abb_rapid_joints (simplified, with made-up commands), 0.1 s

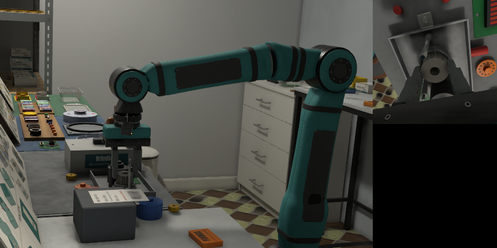R joints -5 -10 111 0 80 89, 544 46 52, 0 0 -100, 99 11 0, 40. Base. Camera 708 1407 465, -22 -95 -20, -98 21 6
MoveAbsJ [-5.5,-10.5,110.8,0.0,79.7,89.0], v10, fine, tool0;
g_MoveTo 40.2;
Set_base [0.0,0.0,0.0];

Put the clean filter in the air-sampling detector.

MoveAbsJ [-5.5,-10.4,111.5,0.0,78.9,89.0], v40, fine, tool0;
g_MoveTo 1.2;
